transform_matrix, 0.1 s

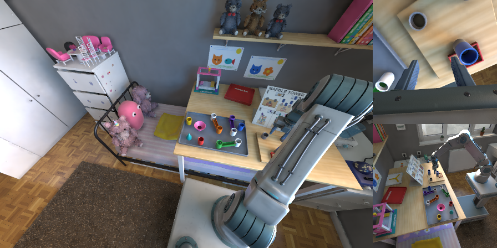R 551 -257 156, -1 0 -100, -36 -93 1, 54. Base. Camera -3 169 783, 61 16 -77, 25 -97 0
matrix: 0.933 -0.361 -0.007 0.551 -0.361 -0.933 -0.005 -0.257 -0.005 0.007 -1.000 0.156; gripper: 0.054
base: 0.000 0.000 0.000

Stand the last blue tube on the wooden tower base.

matrix: 0.955 -0.296 -0.007 0.583 -0.296 -0.955 -0.006 -0.208 -0.005 0.007 -1.000 0.145
